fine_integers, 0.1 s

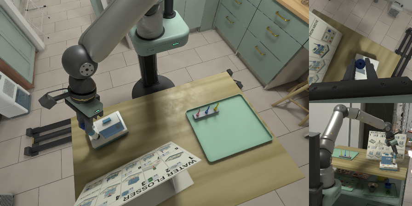R 559 -370 137, 25 -35 -90, -82 -57 -1, 22. Base. Camera 821 -197 605, -50 12 -86, 31 95 -5
55894,-36957,13680,25529,-13386,5854,2225,0,0,0

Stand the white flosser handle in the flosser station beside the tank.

55871,-36922,12983,25518,-13344,5691,1733,5,-13,0
